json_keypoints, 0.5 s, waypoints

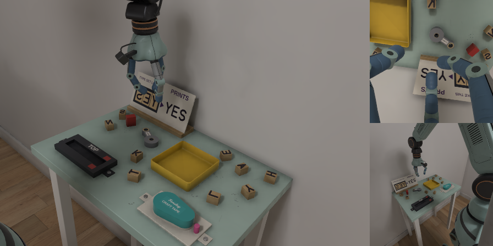R 477 -20 181, 8 -6 -99, 51 86 -2, 40, tips 0 -49 147, 15 9 147, -15 9 147. Base. Camera -147 -479 550, 75 42 -52, 53 -85 7
{"arm": {"points": [467.1, -11.8, 300.5, 461.6, -45.3, 181.6, 491.8, 6.3, 180.7], "thumb": [0.0, -49.0, 146.6], "index": [14.8, 9.0, 146.5], "middle": [-14.8, 9.0, 146.5]}, "base": [0.0, 0.0, 0.000]}

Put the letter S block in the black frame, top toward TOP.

{"arm": {"points": [541.3, 147.7, 198.7, 530.3, 113.1, 80.5, 576.1, 151.2, 80.1], "thumb": [0.0, -48.9, 146.4], "index": [14.5, 8.9, 146.4], "middle": [-14.5, 8.9, 146.4]}}
